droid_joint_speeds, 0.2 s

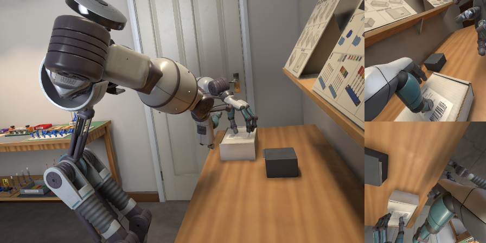R joints 135 55 -130 128 120 -29 152, 546 -36 174, 16 97 -20, -30 -15 -94, 82, tips 21 -12 152, 21 127 153, 9 54 93. L joints 60 60 -43 124 59 -49 17, 643 164 115, 12 -21 -97, -78 59 -22, 62, tips 21 -17 153, 30 -99 155, 6 -99 154. Torso joints 449. Base. Camera 705 -1168 495, -24 94 -23, 97 22 -13

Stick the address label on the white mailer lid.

[-0.03, 0.00, 0.02, -0.03, 0.03, -0.02, -0.03, 0.31, 0.000, 0.000, 0.000, 0.000, 0.000, 0.000, 0.000, 0.000, 0.000, -0.07, -0.02, -0.03, -0.03, -0.07, 0.06, -0.02, 0.48, 0.000, 0.000, 0.000, 0.000, 0.000, 0.000, 0.000, 0.000, 0.000, 0.000, 0.000, 0.000, 0.00]
